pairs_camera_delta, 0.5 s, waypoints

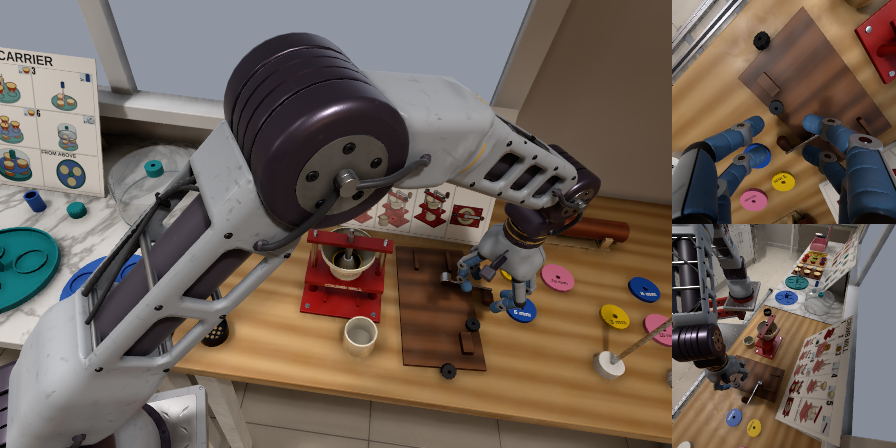R 264 114 712, -7 66 74, -71 -56 43, 38, tips 18 -27 146, 18 27 147, -18 27 147, -18 -27 146. Base. Camera 708, 7 -66 -75

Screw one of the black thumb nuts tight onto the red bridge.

position x=+9 y=+38 z=+37 rotation rx=+0.7 ry=-5.9 rz=-7.3 grip=+1 thumb thumb_x=+0 thumb_y=-1 thumb_z=+0 index index_x=+0 index_y=+1 index_z=+0 middle middle_x=+0 middle_y=+1 middle_z=+0 ring ring_x=+0 ring_y=-1 ring_z=+0 | base forward=+0 left=+0 turn_left=+0.0
